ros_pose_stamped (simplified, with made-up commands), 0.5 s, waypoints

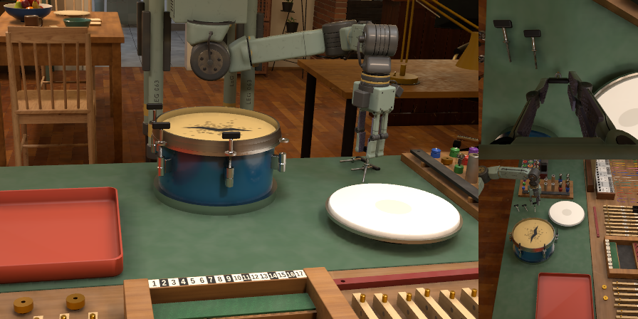R 675 294 87, 0 0 -100, 93 37 0, 35. Base. Camera 2029 -320 554, -92 21 -33, 21 98 4
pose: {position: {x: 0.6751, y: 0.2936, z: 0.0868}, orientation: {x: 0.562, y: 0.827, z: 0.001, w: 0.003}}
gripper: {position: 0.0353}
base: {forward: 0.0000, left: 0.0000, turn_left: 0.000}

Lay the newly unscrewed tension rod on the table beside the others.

pose: {position: {x: 0.6615, y: 0.3288, z: 0.0481}, orientation: {x: 0.562, y: 0.827, z: 0.000, w: 0.001}}
gripper: {position: 0.0304}
base: {forward: 0.0001, left: 0.0000, turn_left: 0.000}
